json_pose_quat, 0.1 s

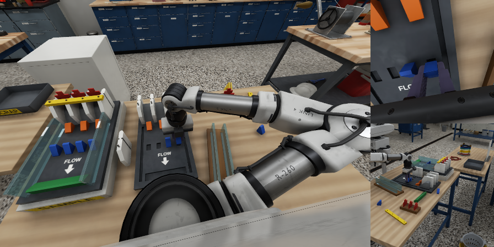R 527 -35 52, 1 1 -100, 0 -100 -1, 21. Base. Head -10 52. Camera 244 -14 509, 61 -11 -78, -18 -98 0
{"arm": {"position": [0.527, -0.035, 0.052], "rotation": [0.003, -1.000, 0.001, -0.005], "gripper": 0.021}, "base": [0.000, 0.000, 0.000], "head": [-0.182, 0.899]}

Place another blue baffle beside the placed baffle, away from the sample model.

{"arm": {"position": [0.528, -0.035, 0.049], "rotation": [0.002, -1.000, 0.000, -0.005], "gripper": 0.000}}
